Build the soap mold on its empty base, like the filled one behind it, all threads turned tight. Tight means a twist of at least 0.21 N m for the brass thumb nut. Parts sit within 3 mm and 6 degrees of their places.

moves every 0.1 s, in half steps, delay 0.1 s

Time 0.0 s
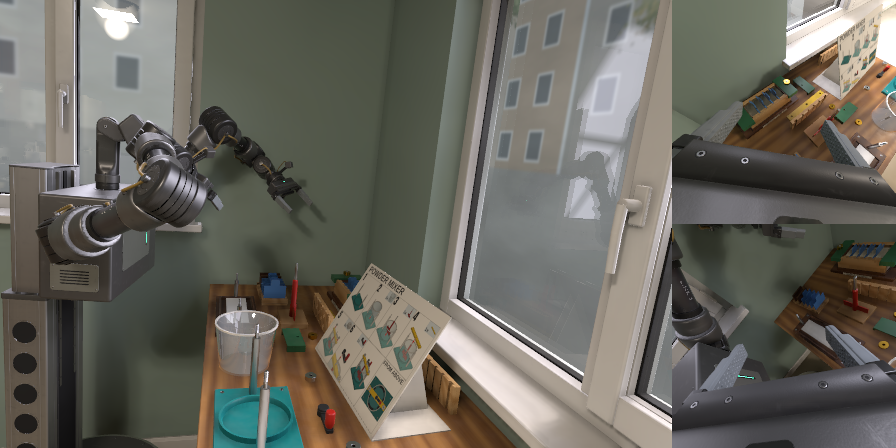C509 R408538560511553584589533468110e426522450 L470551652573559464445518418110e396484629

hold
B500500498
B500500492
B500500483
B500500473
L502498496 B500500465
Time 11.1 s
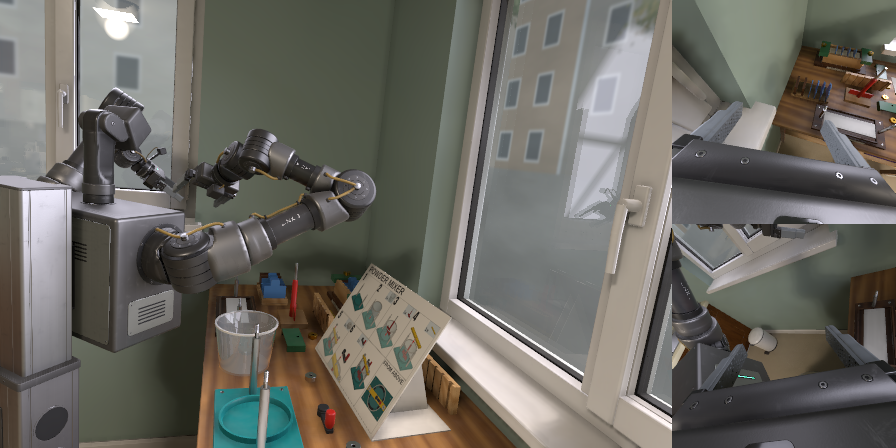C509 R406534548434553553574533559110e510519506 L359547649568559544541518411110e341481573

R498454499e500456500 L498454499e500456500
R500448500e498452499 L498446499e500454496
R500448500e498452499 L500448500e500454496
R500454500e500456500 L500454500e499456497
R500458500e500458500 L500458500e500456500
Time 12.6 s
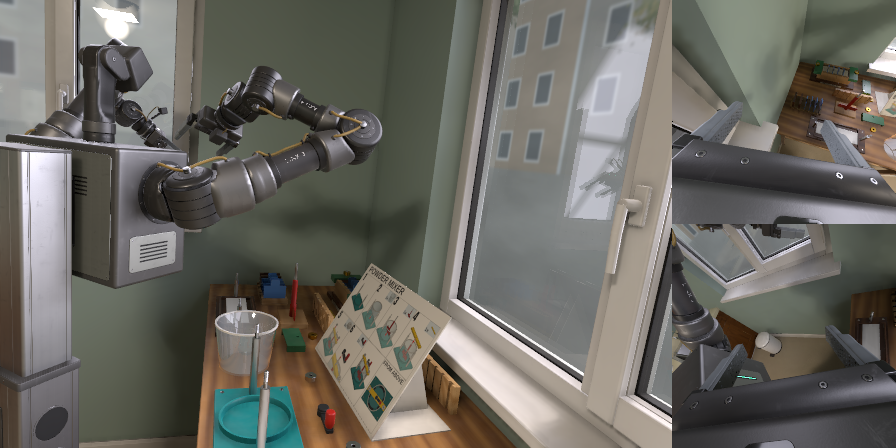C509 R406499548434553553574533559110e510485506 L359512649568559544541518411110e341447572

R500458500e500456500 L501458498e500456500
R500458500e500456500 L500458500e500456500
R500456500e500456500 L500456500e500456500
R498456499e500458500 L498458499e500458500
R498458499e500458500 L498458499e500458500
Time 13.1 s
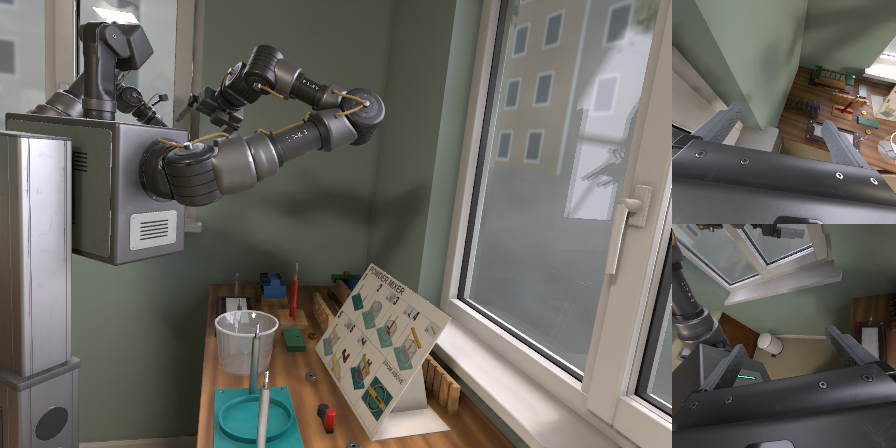C509 R406488548434553553574533559110e510474506 L359501648568559544541518411110e341436572

R500458500e500458500 L500456500e500458500
R500460500e500458500 L500458500e500458500
R500464500e502462501 L500466500e501460503
R500474500e501468503 L500476500e501466507
R500484500e501482503 L500484500e500480504
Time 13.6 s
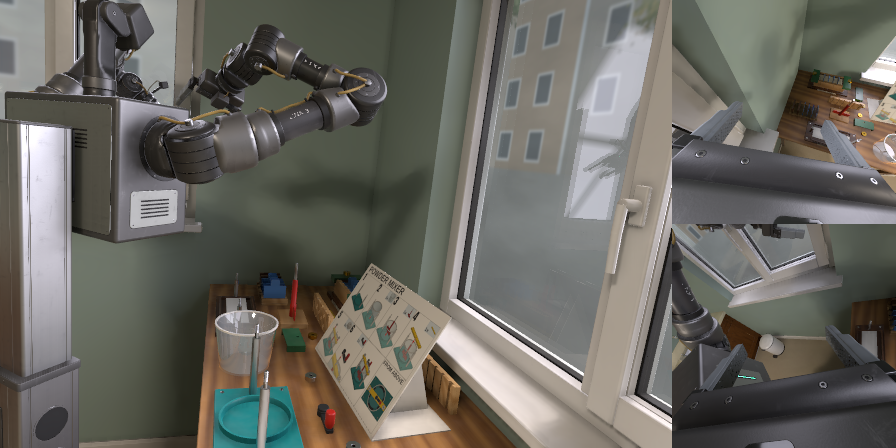C509 R406479548434553553574533559110e510464506 L359492648568559544541518411110e341426573

Re502494501
hold
hold
R521512503496504505460
R543526506490508509460
R568540510484512512460
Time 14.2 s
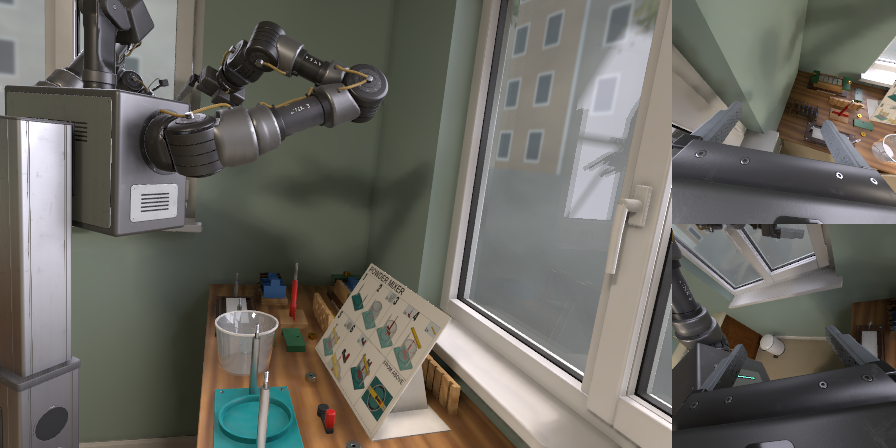C509 R408480548434552553574535557110e513468504 L359491649568559544541518411110e341425573

R584548513478518516460
R597558512471522520460
R602562512466526522460
R604566511463528525465
R606564511460532526500
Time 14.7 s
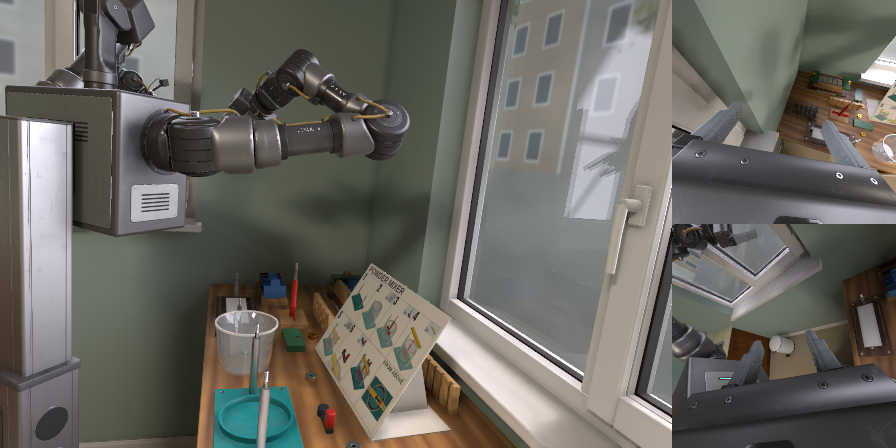C509 R432494551434554553574559532044e525489484 L359491648568559544541518411110e341425573

R607564510459534528500
R608564508458534527500
R609564506453536528500
R609562504453538528500e502516440
R608562502452540525500e499508452
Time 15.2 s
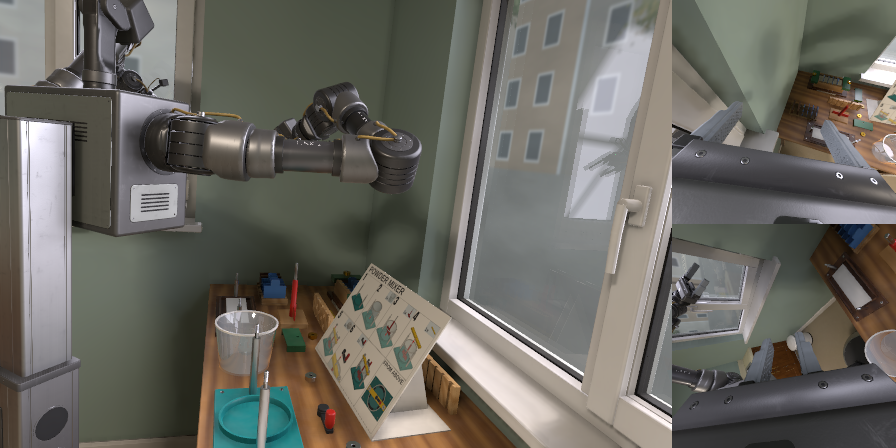C509 R460511553436557551558580484031e528499464 L359491648568559544541518411110e341424573

R609562500450542524500
R607560499451544522500
R606558496452544520500
R609558491450544520500
R608556488451546518500e502492505
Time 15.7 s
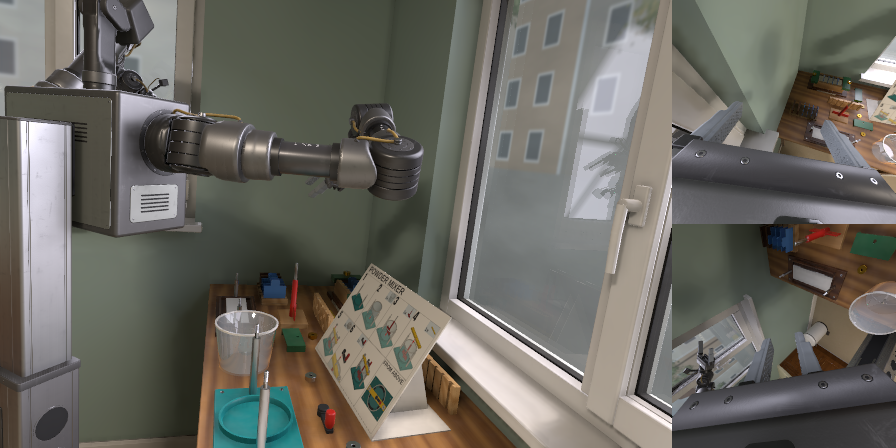C509 R488527552441565548524571434031e527501459 L359491648568559544541518411110e341425573

R607554485451548513500e503476508
R606552481451550511500e500468509
R607550475453550508500e497468516
R607548470453552503500e500470520
R609544465454554500500e497462523
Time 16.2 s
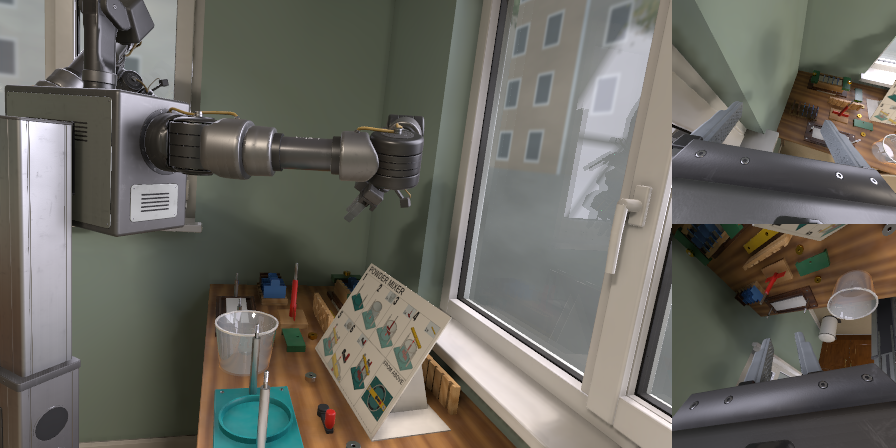C509 R516541546451577541481536409031e527495461 L359491648568559544541518411110e341425573

R610540458455554498500e497458521
R609538450457554494500e497462523
R609540445458556491500e496464524
R607548444461556485500e495468522
R607552444462556481500e494470528
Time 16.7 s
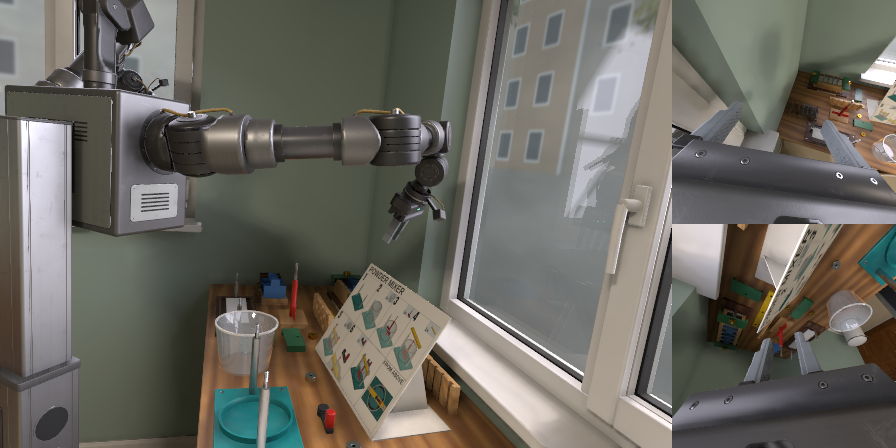C509 R545553533471591528437503422031e527486467 L359491648568559544541518411110e341425573

R604562447466554478500e497492527
R600572450469552476500
R586588457474550474500
R572598464479546473500
R548604475484536478500 L500500500
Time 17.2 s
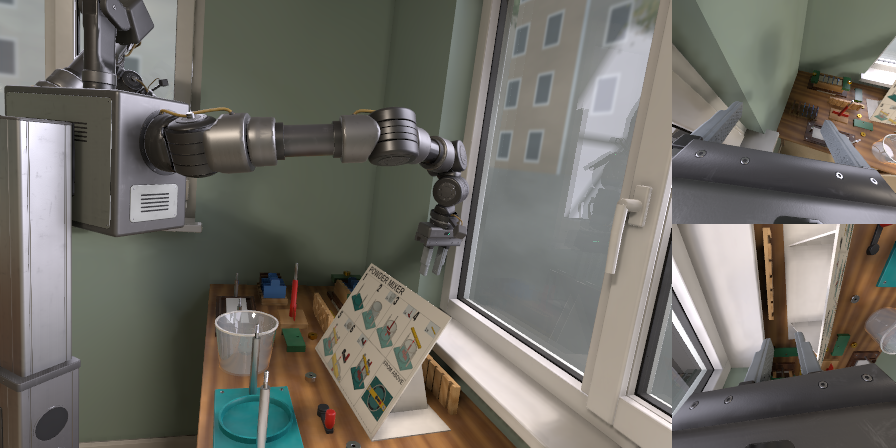C509 R569572519497600509409501459031e527491474 L359491649568559544541518411110e341425573

R527604488489524484500
R510600498
R501594503500504496500
R497584503501500498500
R497576503
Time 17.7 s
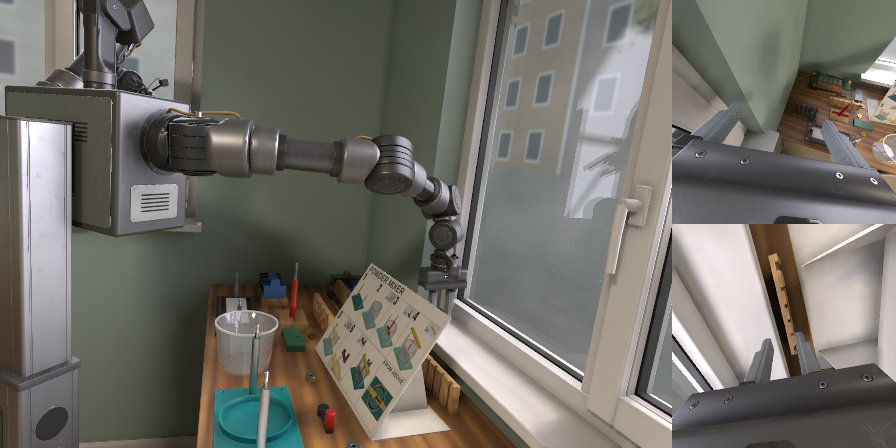C509 R574598516506600502404507474031e527504479 L359491649568559544541518411110e341425573

R497562501
R497544501
R499524502
R499512502
hold
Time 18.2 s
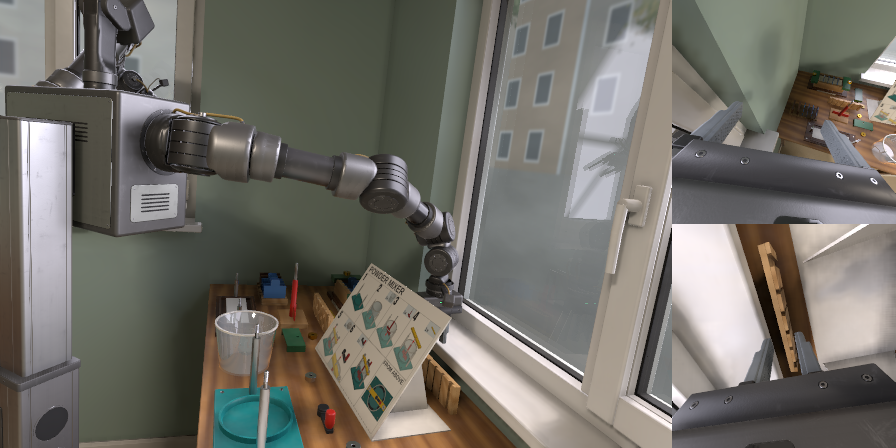C509 R574611516507600502404507473031e526511482 L359491649568559544541518411110e341425573

hold
hold
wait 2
R499502497
R499506497
R499510497
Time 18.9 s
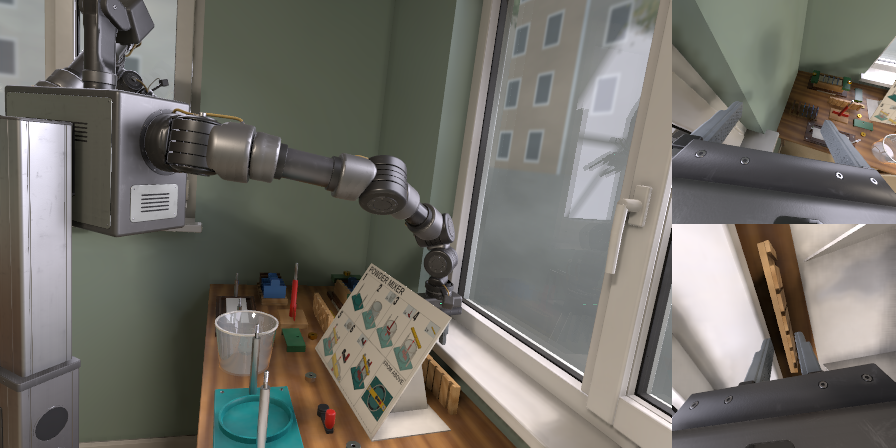C509 R574611516507600502404507473031e526512482 L359491649568559544541518411110e341425573

R501510498
R499510497
R499512497
R499512497
R499510497
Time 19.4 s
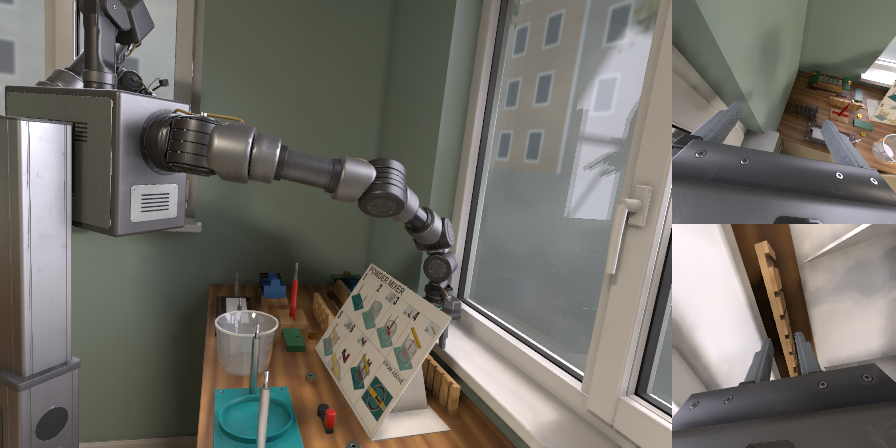C509 R574614515507600502404507473031e525514482 L359491649568559544541518411110e341425573

R499510497500502500500
R499510497
R499512497
R499510497
R499510497
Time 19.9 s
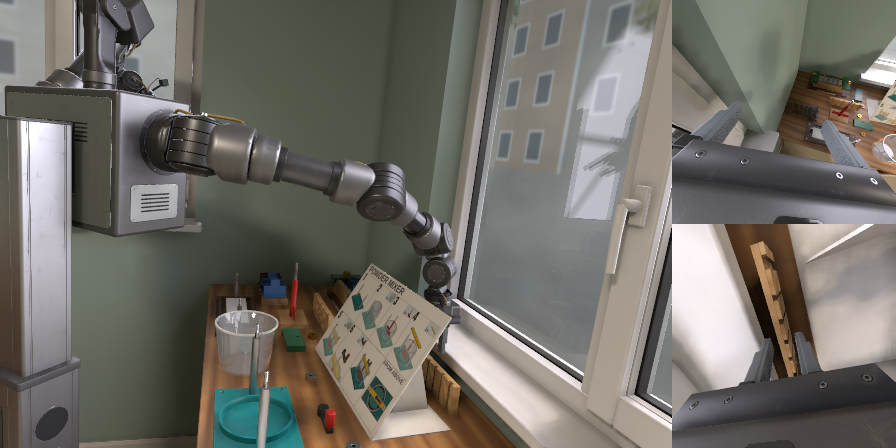C509 R573617515507600502404507474031e525516483 L359491649568559544541518411110e341425573

R501510498
R500510500
R500510500
R500510500
R500510500
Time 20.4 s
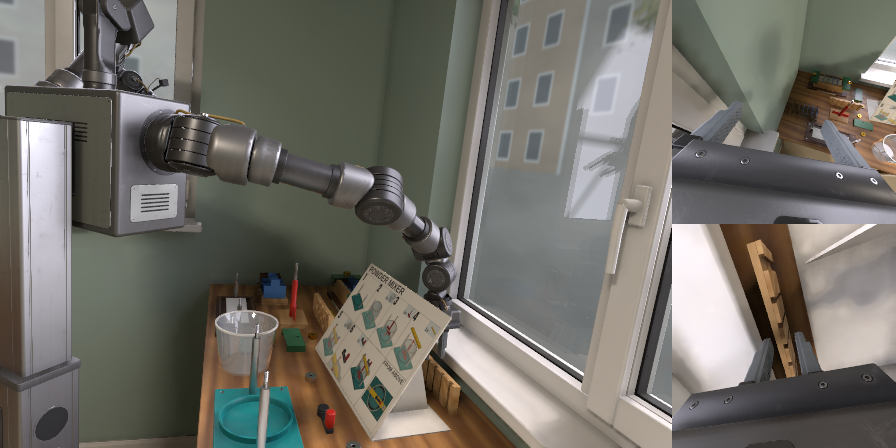C509 R574620514507600502404507474031e524518484 L359491649568559544541518411110e341425573

R500510500
R500510500
R500510500
R500508500
R500508500
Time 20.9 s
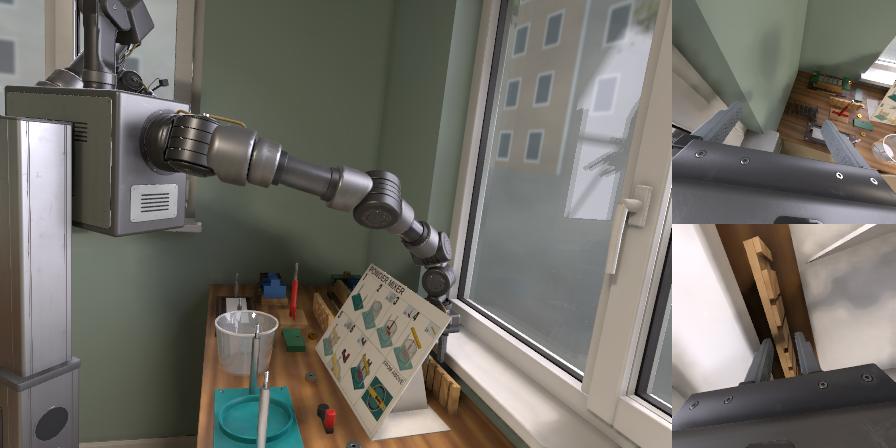C509 R574623515507600502404507474031e523520485 L359491649568559544541518411110e341425573

R501510498
R501512498
R500510500
R501510503
R502510501
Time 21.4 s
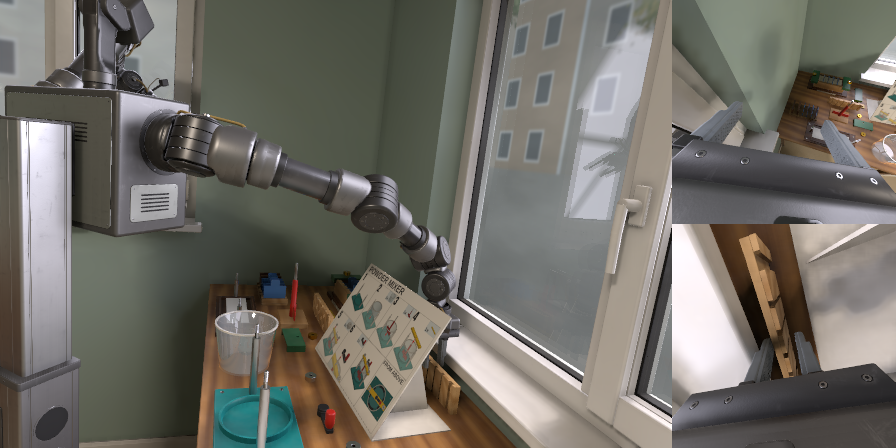C509 R574625514507600502404507474031e522523487 L359491648568559544541518411110e341425573

R500510500
R500508500
R500508500
R500510500
R500508500
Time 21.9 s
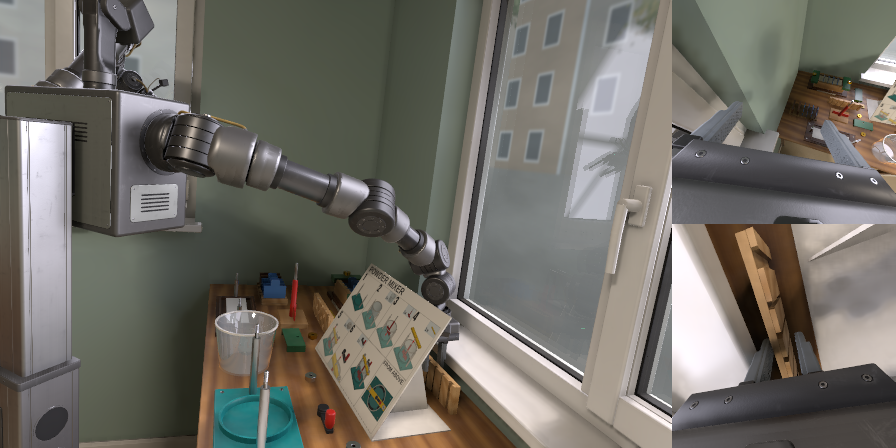C509 R574628515507600502404507474031e521525488 L359491649568559544541518411110e341425573

R500504500
hold
hold
R500500500500500500469
hold
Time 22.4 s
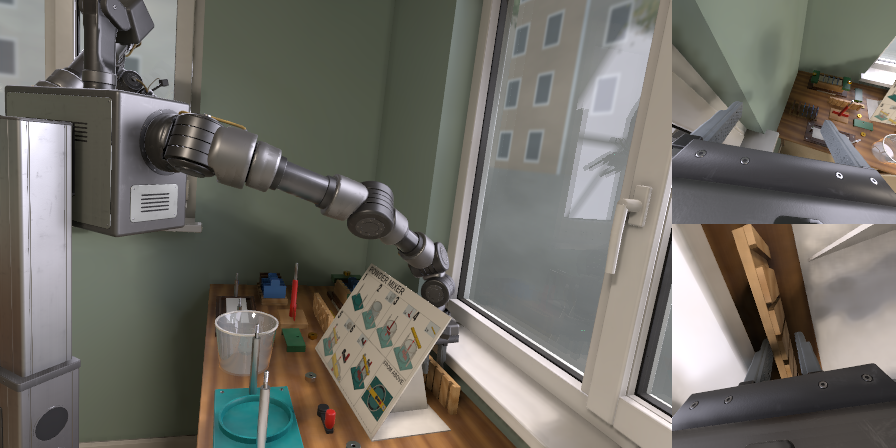C509 R574629515507600502404507474029e521526489 L359491648568559544541518411110e341425573

hold
hold
hold
hold
R500482500
R500464500
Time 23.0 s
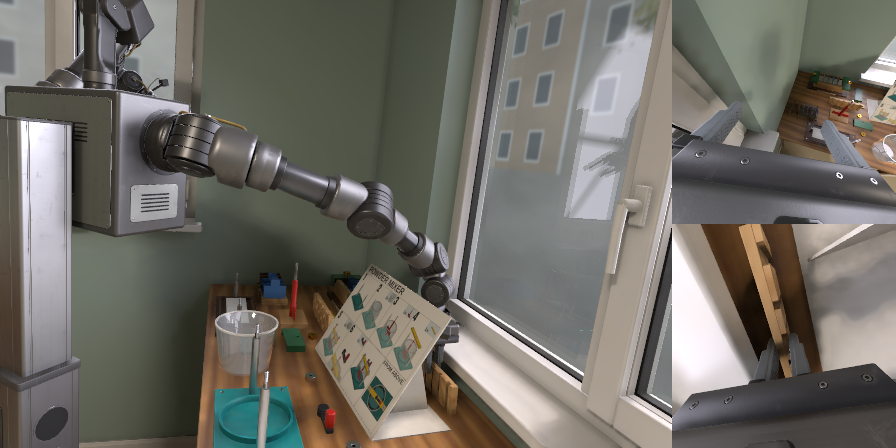C509 R574628515507600502404507474015e521525488 L359491649568559544541518411110e341425573

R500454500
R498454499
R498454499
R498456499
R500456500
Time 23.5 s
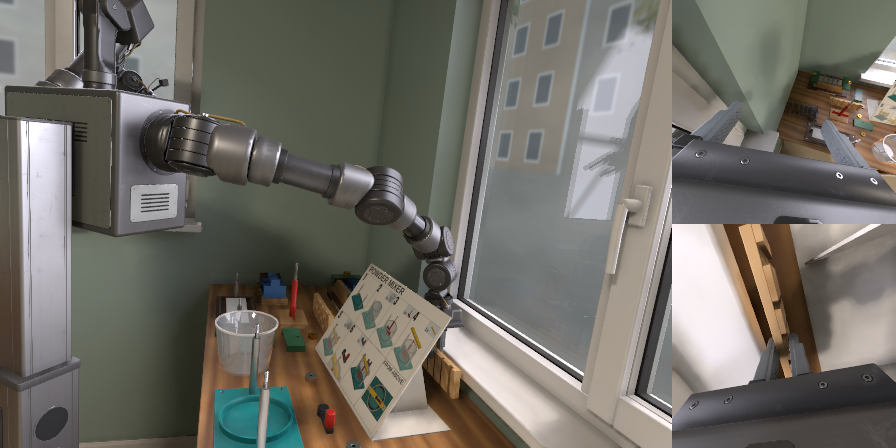C509 R574617515507600502404507474015e525516482 L359491649568559544541518411110e341425573

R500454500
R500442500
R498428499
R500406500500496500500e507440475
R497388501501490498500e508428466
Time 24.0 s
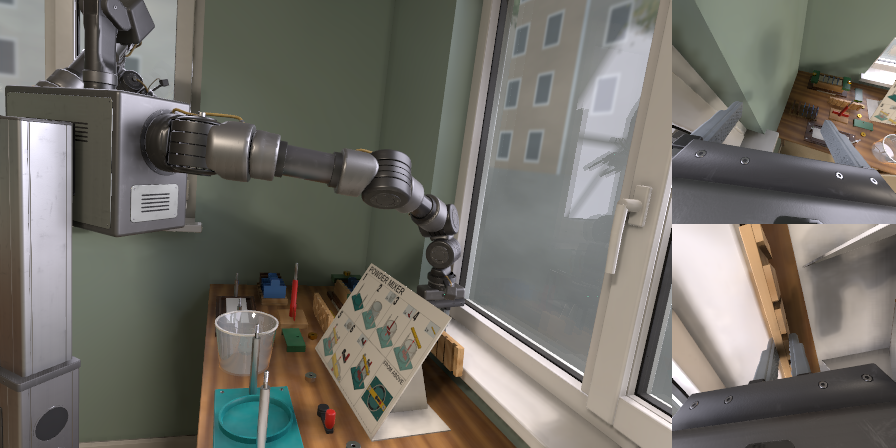C509 R574600515507600502404507473015e527505476 L359491649568559544541518411110e341425573

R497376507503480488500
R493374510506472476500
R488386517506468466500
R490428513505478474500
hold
